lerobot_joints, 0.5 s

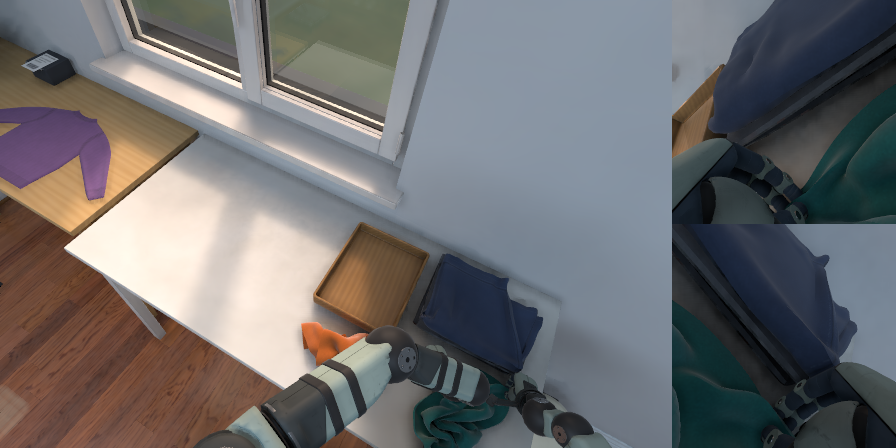R joints 69 37 82 79 34 31 -65, 579 -185 14, -3 1 -100, 100 6 -3, 2, tips 14 37 100, 17 51 104, 4 52 104, -11 50 102. L joints 85 -15 47 60 64 16 24, 527 5 14, -6 -3 -100, -85 -52 6, 1, tips 14 -37 101, 17 -50 104, 3 -50 104, -10 -49 102. Torso joints 787. Base. Camera 100 113 1028, 53 28 -80, 54 -84 7
{"right_j1.pos": 69.0, "right_j2.pos": 36.7, "right_j3.pos": 82.3, "right_j4.pos": 79.1, "right_j5.pos": 33.9, "right_j6.pos": 31.2, "right_j7.pos": -65.0, "right_grip.pos": 2, "right_thumb_x.pos": 14.4, "right_thumb_y.pos": 37.1, "right_thumb_z.pos": 100.3, "right_index_x.pos": 17.1, "right_index_y.pos": 51.0, "right_index_z.pos": 104.5, "right_middle_x.pos": 3.6, "right_middle_y.pos": 52.3, "right_middle_z.pos": 104.4, "right_ring_x.pos": -10.6, "right_ring_y.pos": 50.1, "right_ring_z.pos": 102.3, "left_j1.pos": 84.8, "left_j2.pos": -15.1, "left_j3.pos": 47.2, "left_j4.pos": 60.4, "left_j5.pos": 63.7, "left_j6.pos": 16.2, "left_j7.pos": 24.2, "left_grip.pos": 1, "left_thumb_x.pos": 14.5, "left_thumb_y.pos": -36.5, "left_thumb_z.pos": 100.9, "left_index_x.pos": 17.4, "left_index_y.pos": -50.4, "left_index_z.pos": 104.3, "left_middle_x.pos": 3.3, "left_middle_y.pos": -49.8, "left_middle_z.pos": 103.5, "left_ring_x.pos": -10.4, "left_ring_y.pos": -48.5, "left_ring_z.pos": 102.5, "t1.pos": 787.3, "forward.pos": 0.0, "left.pos": 0.0, "turn_left.pos": 0.0}

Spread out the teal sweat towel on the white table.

{"right_j1.pos": 69.0, "right_j2.pos": 35.3, "right_j3.pos": 82.2, "right_j4.pos": 77.3, "right_j5.pos": 34.8, "right_j6.pos": 31.1, "right_j7.pos": -64.6, "right_grip.pos": 0, "right_thumb_x.pos": 18.1, "right_thumb_y.pos": 66.1, "right_thumb_z.pos": 81.7, "right_index_x.pos": 16.5, "right_index_y.pos": 27.4, "right_index_z.pos": 93.9, "right_middle_x.pos": 4.1, "right_middle_y.pos": 38.7, "right_middle_z.pos": 99.6, "right_ring_x.pos": -10.6, "right_ring_y.pos": 46.6, "right_ring_z.pos": 102.4, "left_j1.pos": 84.0, "left_j2.pos": -16.0, "left_j3.pos": 46.5, "left_j4.pos": 58.4, "left_j5.pos": 64.1, "left_j6.pos": 15.5, "left_j7.pos": 23.4, "left_grip.pos": 0, "left_thumb_x.pos": 19.1, "left_thumb_y.pos": -66.9, "left_thumb_z.pos": 80.5, "left_index_x.pos": 16.6, "left_index_y.pos": -26.1, "left_index_z.pos": 92.8, "left_middle_x.pos": 4.1, "left_middle_y.pos": -37.6, "left_middle_z.pos": 98.7, "left_ring_x.pos": -10.4, "left_ring_y.pos": -45.2, "left_ring_z.pos": 102.5, "t1.pos": 786.8, "forward.pos": 0.0, "left.pos": 0.0, "turn_left.pos": 0.0}
